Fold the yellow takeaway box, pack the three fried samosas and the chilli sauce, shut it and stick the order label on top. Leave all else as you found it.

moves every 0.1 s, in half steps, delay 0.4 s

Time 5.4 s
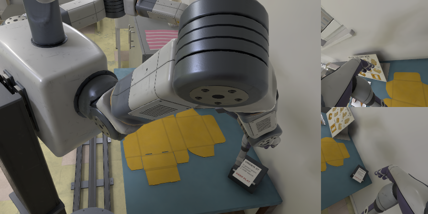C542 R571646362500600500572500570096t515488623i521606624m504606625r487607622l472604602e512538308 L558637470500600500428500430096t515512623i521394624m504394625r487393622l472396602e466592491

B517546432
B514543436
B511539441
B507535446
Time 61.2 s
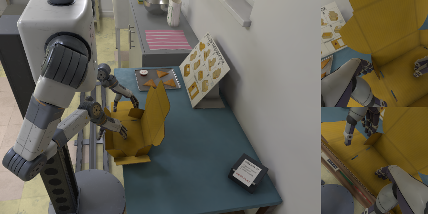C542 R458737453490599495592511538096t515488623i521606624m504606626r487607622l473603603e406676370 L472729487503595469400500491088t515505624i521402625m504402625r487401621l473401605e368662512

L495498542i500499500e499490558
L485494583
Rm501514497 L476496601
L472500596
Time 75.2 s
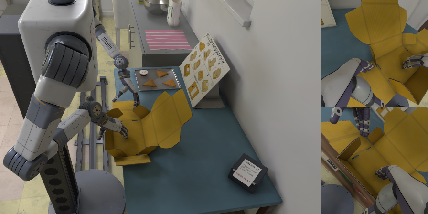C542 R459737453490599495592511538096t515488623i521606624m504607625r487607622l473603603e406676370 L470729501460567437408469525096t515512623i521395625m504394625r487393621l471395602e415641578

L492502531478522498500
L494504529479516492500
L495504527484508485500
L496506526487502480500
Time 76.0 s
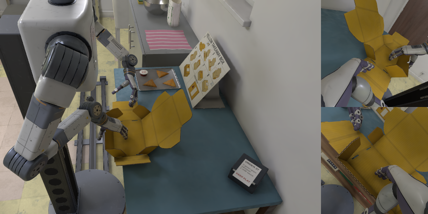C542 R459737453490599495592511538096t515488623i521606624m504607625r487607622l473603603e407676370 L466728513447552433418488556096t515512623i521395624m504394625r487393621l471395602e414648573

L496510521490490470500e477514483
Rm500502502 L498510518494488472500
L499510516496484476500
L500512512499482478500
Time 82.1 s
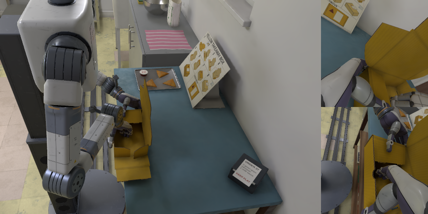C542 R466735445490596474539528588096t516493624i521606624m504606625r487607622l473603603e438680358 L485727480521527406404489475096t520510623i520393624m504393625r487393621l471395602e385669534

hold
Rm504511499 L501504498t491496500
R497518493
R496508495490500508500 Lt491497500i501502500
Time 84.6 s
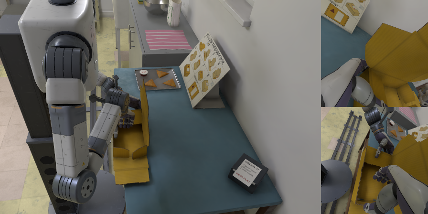C542 R472710435495597477517524596067t515506624i521587625m504588625r488588622l473589609e449674346 L485727479522527406404488474096t514510623i521394624m504393625r487393621l471395602e384669534

R534496434521472501500 Lt499499500i499504502
R530498422525480502500 Lt502499500i499506502
R521496411530492505500 Lt498498500i499507502
R515500405530500505500e475384442 Lt501498500
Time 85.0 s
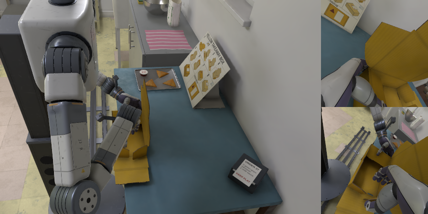C542 R480709423500600491493509599056t515513625i521583625m504585625r487585622l473587609e456656327 L485727479522527406404488474096t514509622i522395624m504393625r487393621l471395602e384669533

R514510403530502505500e467414463 Lt497498500i500504501
R515520405529500506500e463452479 Lt495498501
R518532400527500505500e458488492
R516546399530500505500 Lt494498500
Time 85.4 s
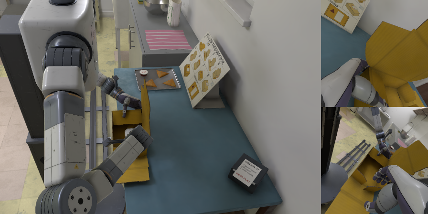C542 R485708406498599510484490598060t515509624i521584625m504585625r487585622l473587609e455631313 L485727479522527406404489474096t518510622i520401626m504393625r487393621l471395602e384669533

R508574427527500503500
R500598469521500504500
R493586512514498504500 Lt498498500i501502500
R491550537508498503500 Lt496498500
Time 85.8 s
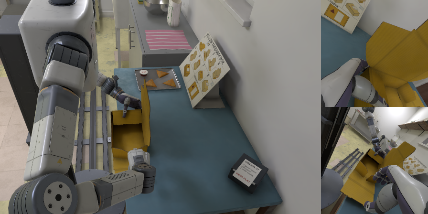C542 R489714386495595530486469594060t515509624i521584625m504585625r487585622l473587609e447627310 L485727479522527406404489474096t517510623i520403626m504393625r487393621l471395602e384669533

R491500544 Lt497498500
R490460546e505478489 Lt496498500
R491446549e508468484 Li500501501
R490448557e507478488 Lt495498500
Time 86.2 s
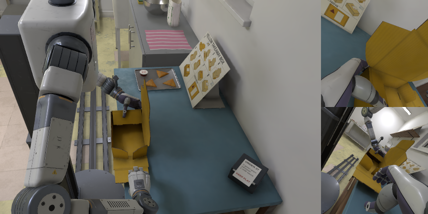C542 R489730385494591542486458590060t515509624i521584625m504585625r487585622l473587609e442645318 L485727479522527406404489474096t517510622i521404626m504393625r487393621l471395602e384669533

R489458566e507494497 Lt497498500i500502501
R488466571e508506503 Lt496498500i500504501
R488476571e509516508 Lt495497500i500503500
R487484572e509526515
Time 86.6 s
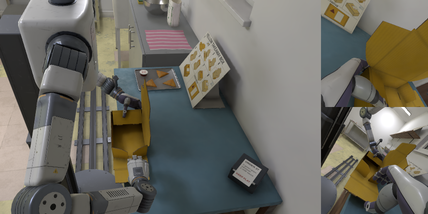C542 R487721395494591541486458590060t515509624i521584625m504585625r487585622l473587609e443641316 L485727479522527406404489474096t517510622i521403626m504393625r487393621l471395602e384669533

R487490572e509534520
R490498569e508538524 Li499500500
R491508563e507540526
R491514558 Lt496498500
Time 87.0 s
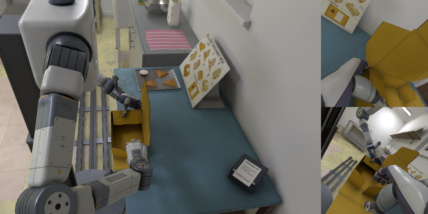C542 R484715410494591541486458590060t515509624i521584625m504585625r487585622l473587609e445644318 L485727479522527406404489474096t517510622i521405626m504393625r487393621l471395602e384669533

R491524551497500501500
R493532545491500499500 Li500502501
R493536541481500497500 Lt497498501
R494532539473500495500 Lt496498501
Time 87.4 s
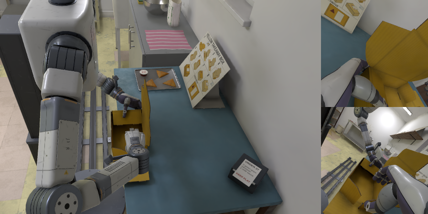C542 R482716424493591541486458590060t515509624i521584625m504585625r487585622l473587609e447652323 L485727479522527406404489474096t517510622i520403626m504393625r487393621l471395602e384669533

R496518526479500496500
R498506511 Lt495497500i501502500
R500502500498502499500 Li501501500
hold
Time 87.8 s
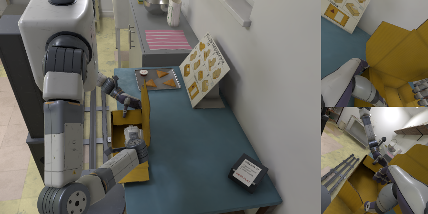C542 R481723432495595530485470594060t515509624i521584625m504585625r487585622l473587609e450660330 L486727479522527406404489474096t517510623i520403626m504393625r487393621l471395602e384669533

Lt496498500i500502501
R500502500498498499500t500505500i500495500m500495500r500495500l500495500 Lt500499500
R500512500491498499500 Lt496498500i500501500
R499522502485500498500i500495500m500495500r500495500l500496500 Lt500498500i500500499
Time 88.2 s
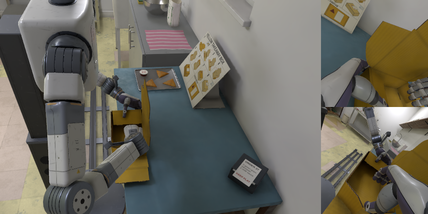C542 R481724434496597526486474595060t515509624i521584625m504585625r487585622l473587609e451661331 L485727479522527406404489474096t517510623i521403626m504393625r487393621l471395602e384669533

R499526502483500497500t500504500i500495500m500495500r500495500l500496500 Lt494497500i500498499
R500524500485500498500t500504500i500495500m500495500r500495500l500496500
R501522498487500499500t500504500i500495500m500495500r500495500l500496500
R502520497487502499500t500504500i500495500m500495500r500494500l500496500
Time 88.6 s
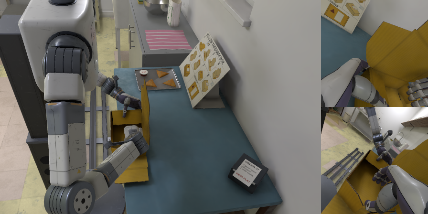C542 R481727433497598520485479597051t515514624i521580625m504580625r488580622l473582609e451663332 L485727479522527406404489474096t518510622i521404626m504393625r487393621l471395602e384669533

R502518497488500497500t500504500i500495500m500495500r500494500l500496500 Li500501500
R501518498488500497500t500504500i500495500m500495500r500494500l500496500
R500516496489500498500t500504500i500495500m500495500r500494500l500496500 Li500502500
R502514494493500500500t500505500i500495500m500495500r500494500l500496500 Li500502501
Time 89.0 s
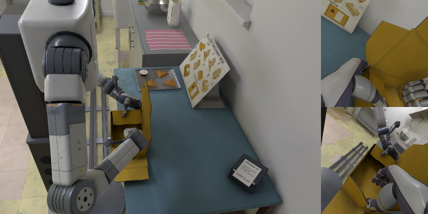C542 R481732433498599510485490598041t515518625i521574625m504574625r488574622l473577609e451665335 L485727479522527406404489474096t517510622i521401626m504393625r487393621l471395602e384669533

R502512494494500498500t500505500i500495500m500495500r500494500l500495500
R502512494494500498500t500505500i500495500m500495500r500494500l500495500 Li500502501
R499508494t500505500i500495500m500495500r500494500l500495500
R500502496t500505500i500495500m500495500r500494500l500495500
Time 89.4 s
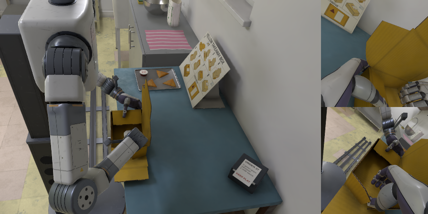C542 R481735432499600503485497599030t515523625i521568625m504568625r488566622l473572609e451667337 L485727479522527406404489474096t517510622i521403626m504393625r487393621l471395602e384669533

R500500496t500505500i500495500m500495500r500494500l500495500
R502500494t500505500i500495500m500495500r500494500l500495500
Rt499505500i500495500m500495500r500494500l500495500
R500500496t499505500i500495500m500494500l500495500 Li500502500
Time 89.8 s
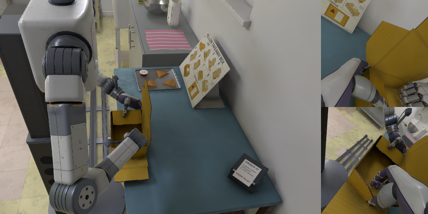C542 R481737430500600500485500599018t515529625i521561625m504561626r488559622l473566609e451667337 L485727479522527406404489474096t517510622i521402626m504393625r487393621l471395602e384669533

R500500496t500506500i500495500m500494500l500494500
R502498494t500506500i500495500l500494500
Rt500506500l500495500 Li501500500
Rt500502499m500499499
